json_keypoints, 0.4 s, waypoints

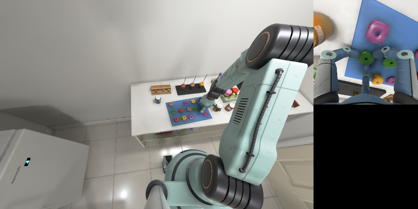R 419 -141 7, 0 0 -100, -3 100 0, 35, tips 0 -25 132, 23 13 132, -22 13 132. Base. Camera 34 211 731, 49 0 -87, 1 -100 0
{"arm": {"points": [418.2, -141.4, 126.6, 419.5, -168.7, 6.6, 417.6, -113.7, 6.7], "thumb": [0.0, -24.8, 131.9], "index": [22.9, 12.9, 131.7], "middle": [-22.0, 12.6, 131.9]}, "base": [0.0, 0.0, 0.000]}

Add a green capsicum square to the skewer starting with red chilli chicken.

{"arm": {"points": [420.4, -139.5, 138.4, 421.2, -158.9, 18.4, 419.9, -119.5, 18.5], "thumb": [0.0, -23.5, 130.8], "index": [19.1, 11.2, 130.4], "middle": [-17.3, 10.0, 129.7]}}
